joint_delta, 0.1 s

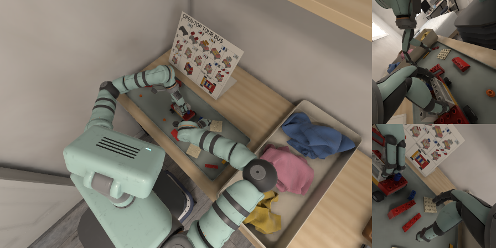R joints 118 31 -94 112 91 -95 142, 471 48 98, 0 0 -100, 100 0 0, 73, tips 12 -4 104, 20 82 105, 6 82 105. L joints 52 65 -27 106 133 -97 -14, 474 213 89, -6 0 -100, -2 100 0, 54, tips 13 -3 104, 20 -74 105, 5 -67 105. Torso joints 155. Base. Camera 227 -146 897, 24 31 -92, 72 -69 -4

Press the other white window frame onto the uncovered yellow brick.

R500500500498500500498500t500500500i500500500m500500500 L493495499497492503494485t502483499i498515499m501501500
